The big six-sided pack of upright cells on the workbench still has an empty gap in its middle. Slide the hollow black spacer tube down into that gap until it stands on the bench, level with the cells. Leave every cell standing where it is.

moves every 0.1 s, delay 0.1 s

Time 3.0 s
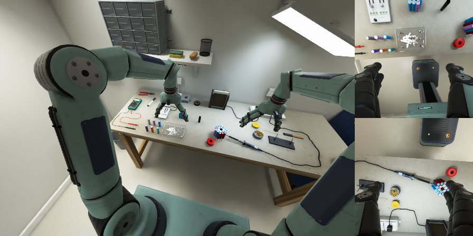C546 R618628368500600500403500525152t500408677i515590678m485590678e600533285 L492625384500600500597500475152t500592677i515409678m485409678e446525314

hold
R494501505502500500500t500504500i500497500m500497500
R485503512505500500500t500507500i500493500m500493500
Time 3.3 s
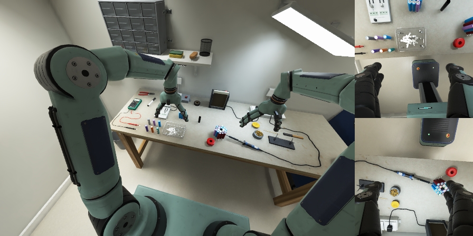C546 R617629368500600501403500525152t500409677i515589678m485589678e599533285 L492625384500600500597500475152t500592677i515409678m485409678e446525314

R473506522508500501500t500509500i500490500m500490500
R462508531512501501500t500510500i500490500m500490500
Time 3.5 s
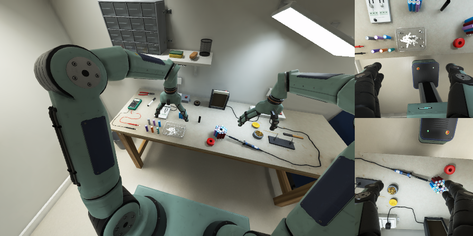C546 R612630373500600506403498525144t500416677i515582679m485582679e598533285 L492625384500600500597500475152t500592677i515409678m485409678e446525314

R456510537514501501500t500509499i500490499m500490499
R454510538515501501500t500507499i500490499m500490499
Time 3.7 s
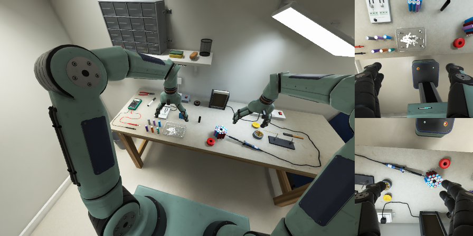C546 R603632381499599516403495526131t500422677i515576679m485576679e596533287 L492625384500600500597500475152t500592677i515409678m485409678e446525314

R455511538515501502500t500506500i500490500m500490500
R455511538515500502500t500506500i500490500m500490500
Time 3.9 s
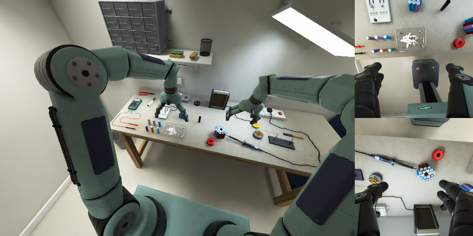C546 R593634389498597526404492526121t500426676i515569678m485569678e594533289 L492625384500600500597500475152t500592677i515409678m485409678e446525314

R455511538515500502500t500507500i500489500m500489500
R454512538516501501500t500508500i500489500m500489500
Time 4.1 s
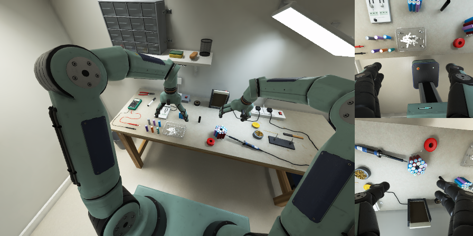C546 R584637397497594535404488525110t500430677i515562678m485562678e591534293 L492625384500600500597500475152t500592677i515409678m485409678e446525314

R454512538516501501500t500508500i500489500m500489500
R454513537516500502500t500508500i500489500m500489500
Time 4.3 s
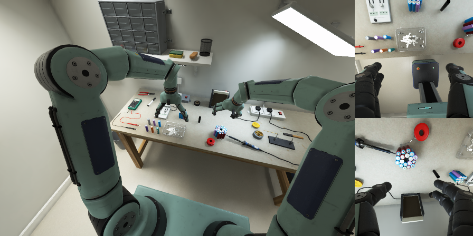C546 R574639406497589545404485524098t500435677i515556678m485556678e586535297 L492625384500600500597500475152t500592677i515409678m485409678e446525314

R455515538516500502500t500509500i500490500m500490500
R456516538515501502500t500509500i500495500m500495500
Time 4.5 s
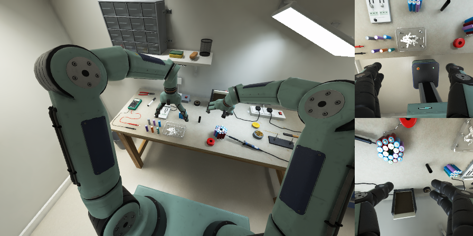C546 R565642414496584554404481522086t500440677i515549678m485549678e580537301 L492625384500600500597500475152t500592677i515409678m485409678e446525314

R459516534514501501500t500509500i500496500m500496500
R464514530513500501500t500509500i500498500m500498500
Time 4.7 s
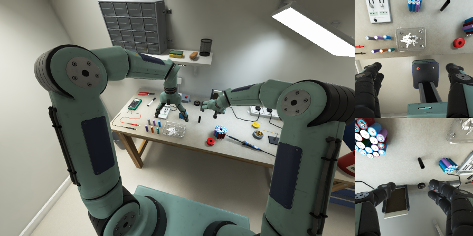C546 R556646421495579562405478521078t500446677i515547678m485547678e570540307 L492625384500600500597500475152t500592677i515409678m485409678e446525314

R472512523511500501500t500502500i500497500m500497500
R481511517508500501500t500508499i500492499m500492499
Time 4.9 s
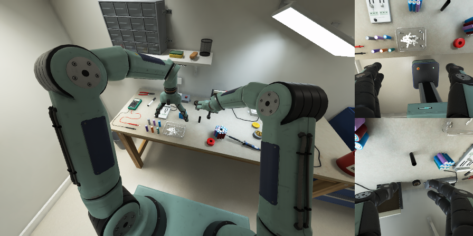C546 R550648427494574567405475519073t500450677i515546678m485546678e561542310 L492625384500600500597500475152t500592677i515409678m485409678e446525314

R489507510505500500500t500502500i500499500m500499500
R496503505t500505500i500499500m500499500
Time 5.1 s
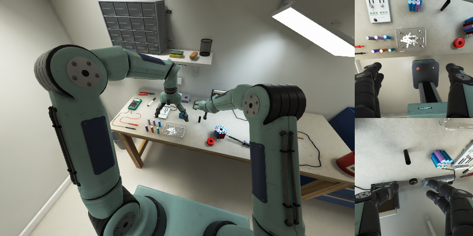C546 R547650429494571570405474518065t500454676i515542678m485542678e556544312 L492625384500600500597500475152t500592677i515409678m485409678e446525314

Rt500499500i500504500m500504500
Rt500499500i500503500m500503500
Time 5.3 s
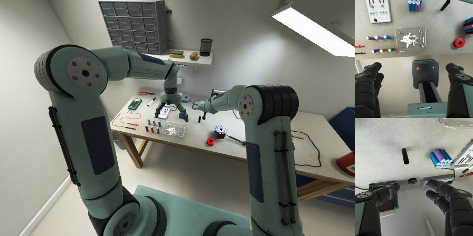C546 R547650430494571570405474518066t500454676i515543678m485543678e555544312 L492625384500600500597500475152t500592677i515409678m485409678e446525314

Rt500500501i500500501m500500501
R501507500t500505500i500495500m500495500
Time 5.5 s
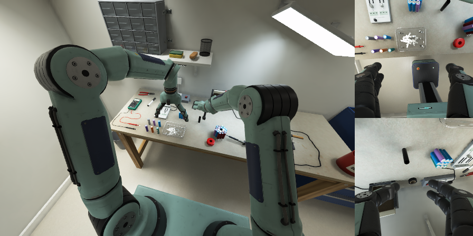C546 R547650430494571571405474518069t500453677i515545678m485545678e555544312 L492625384500600500597500475152t500592677i515409678m485409678e446525314

R503518499t500508500i500491500m500491500
R504528499t500510500i500489500m500489500
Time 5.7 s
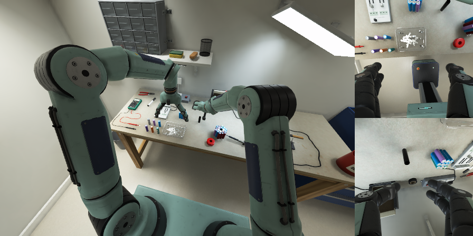C546 R547653430494571571405474518060t500458677i515540678m485540678e554546314 L492625384500600500597500475152t500592677i515409678m485409678e446525314

R503533500t500511500i500489500m500489500
R502531500t500511500i500489500m500489500
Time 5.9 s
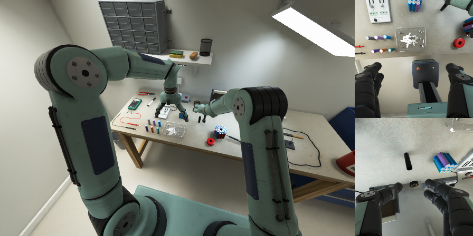C546 R548660429494571570405474518046t500464677i515533678m485533678e552549316 L492625384500600500597500475152t500592677i515409678m485409678e446525314

R502526500t500503500i500499500m500499500
R501520500t500506498i500495499m500495499
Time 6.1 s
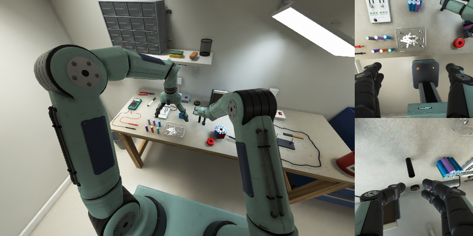C546 R548666429494571570405474518037t500470677i515529678m485529678e550553319 L492625384500600500597500475152t500592677i515409678m485409678e446525314

R501514500t500502500i500498500m500498500
R500508500t500504500i500495500m500495500
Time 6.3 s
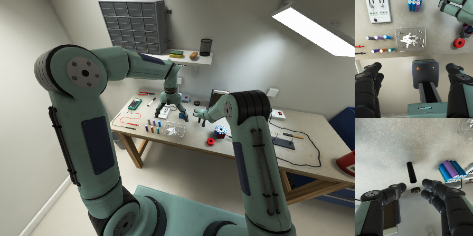C546 R548669430494571571405474518033t500472676i515527678m485527678e549555320 L492625384500600500597500475152t500592677i515409678m485409678e446525314

Rt500503500i500497500m500497500
Rt500512496i500491497m500491497
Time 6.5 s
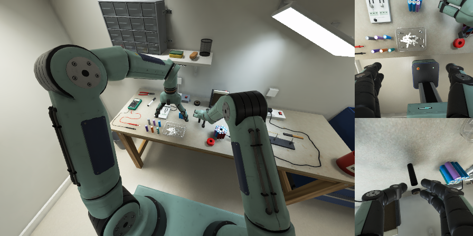C546 R548670430494571571405474518029t500473676i515525678m485525678e549555321 L492625384500600500597500475152t500592677i515409678m485409678e446525314

R500500499t500499500i500499500m500499500
Rt500504499i500497499m500497499
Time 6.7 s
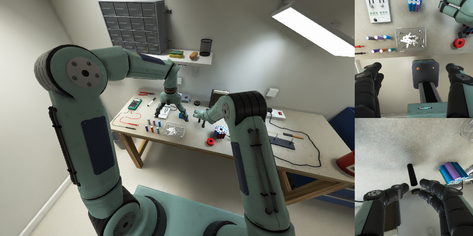C546 R548670429494571571405474518020t500479674i515521676m485521676e549555321 L492625384500600500597500475152t500592677i515409678m485409678e446525314

Rt500498503i500501502m500501502
R500501500t500501501i500498501m500498501
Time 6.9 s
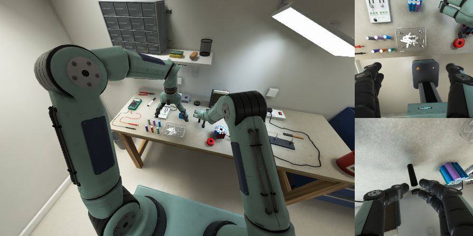C546 R548670429494571571405474518021t500478675i515522677m485522677e549555321 L492625384500600500597500475152t500592677i515409678m485409678e446525314

Rt500502501i500497501m500497501
Rt500504500i500495500m500495500
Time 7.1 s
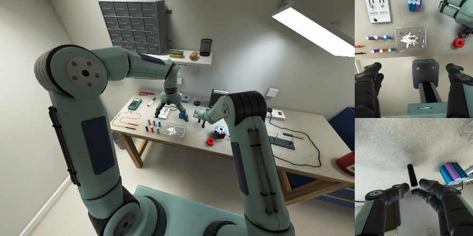C546 R548671429494571571405474518020t500478676i515520678m485520678e549556321 L492625384500600500597500475152t500592677i515409678m485409678e446525314

Rt500504500i500495500m500495500
Rt500504500i500495500m500495500
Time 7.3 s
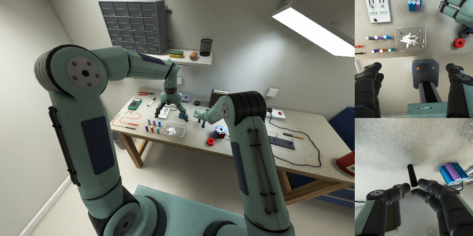C546 R548671429494571571405474518014t500481676i515517678m485517678e549556321 L492625384500600500597500475152t500592677i515409678m485409678e446525314

Rt500504500i500495500m500495500
Rt500499500i500499500m500495500
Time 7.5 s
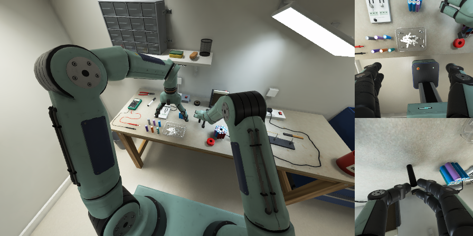C546 R548670429494571571405474518010t500483677i515516679m485515678e549555321 L492625384500600500597500475152t500592677i515409678m485409678e446525314

Rm500495500
Rt500499500i500500499m500495500
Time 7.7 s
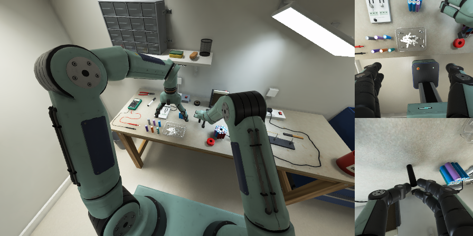C546 R548670429494571571405474518010t500481677i515516679m485512678e549555321 L492625384500600500597500475152t500592677i515409678m485409678e446525314

Ri500499500m500498500
Rt500504499i500496499m500499499
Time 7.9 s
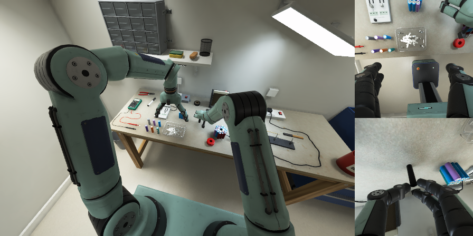C546 R548670429494571571405474518009t500481677i515516678m485509678e549555321 L492625384500600500597500475152t500592677i515409678m485409678e446525314

Rm500499499
Rt500505499i500495499
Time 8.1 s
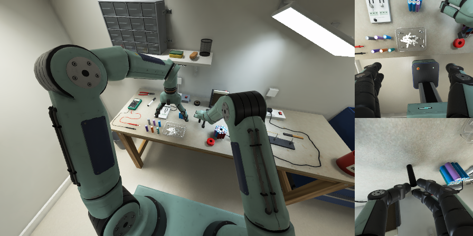C546 R548670429494571571405474518007t500482676i515515678m485509677e549555321 L492625384500600500597500475152t500592677i515409678m485409678e446525314

Rt500504499
Rm500499500
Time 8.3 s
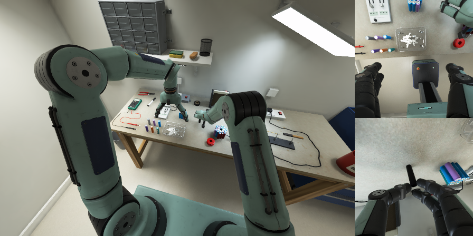C546 R548670429494571571405474518006t500483677i515515679m485509677e549555321 L492625384500600500597500475152t500592677i515409678m485409678e446525314

hold
R500495500
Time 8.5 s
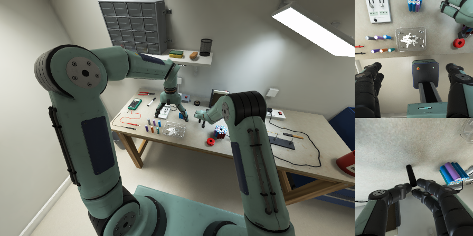C546 R548670429494571571405474518006t500483677i515515679m485508677e549555321 L492625384500600500597500475152t500592677i515409678m485409678e446525314

R500487500
R499475500501501501500
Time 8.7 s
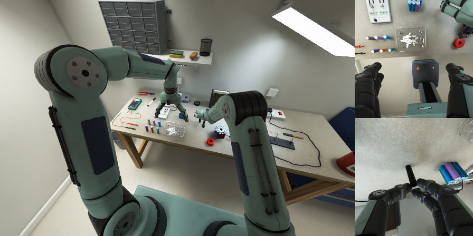C546 R548668429494571571405474518006t500483677i515515679m485508677e549554320 L492625384500600500597500475152t500592677i515409678m485409678e446525314

R499465499500502501500
R503457497500503501500
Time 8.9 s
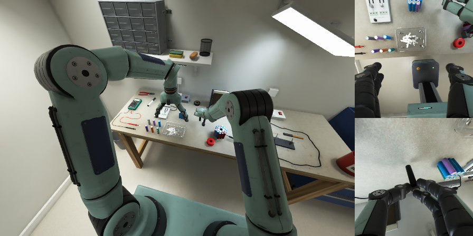C546 R548661429495570571406473519006t500483677i515515679m485508677e551550317 L492625384500600500597500475152t500592677i515409678m485409678e446525314

R508451493500504501500
R518460483500505501500
